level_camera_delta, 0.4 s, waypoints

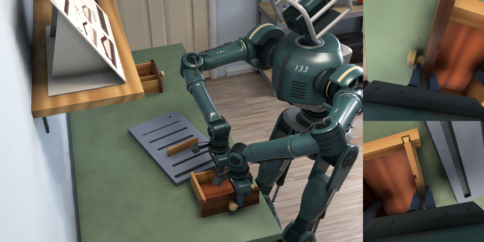R 64 1247 1388, 0 100 1, -28 -1 96, 8. L 121 1251 1253, -1 100 0, -28 -1 96, 16. Base. Camera 1281, -4 58 81, 100 6 0

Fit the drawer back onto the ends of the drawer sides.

R500502500500500500520 L500501500500500500520 B500500500
